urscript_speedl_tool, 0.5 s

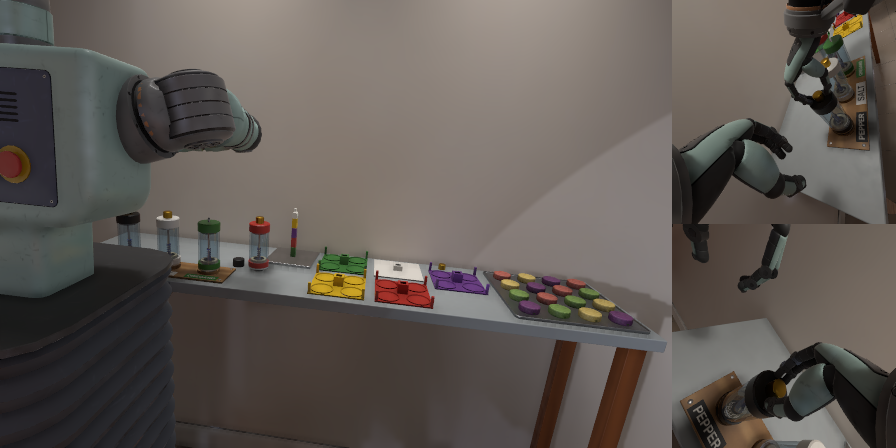R -526 240 962, 1 100 -1, -16 1 99, 27, tips 12 20 104, 20 59 105, 6 59 106. L -672 197 968, 0 100 0, -72 0 -70, 33, tips 13 -17 104, 20 -62 105, 6 -62 105. Base. Camera 1244, 2 24 97, 100 -8 0

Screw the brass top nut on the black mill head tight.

speedl(in_tool([0.000, -0.002, 0.000, 0.01, -0.01, -2.07]), a=5) # right
rq_move(171) # right
set_thumb([0.000, 0.000, 0.000]) # right
set_index([0.000, 0.000, 0.000]) # right
set_middle([0.000, 0.000, 0.000]) # right
speedl(in_tool([0.001, -0.001, 0.000, 0.00, 0.00, 0.00]), a=5) # left
rq_move(153) # left
set_thumb([0.000, 0.000, 0.000]) # left
set_index([0.000, 0.000, 0.000]) # left
set_middle([0.000, 0.000, 0.000]) # left
set_base([0.000, 0.000, 0.000])
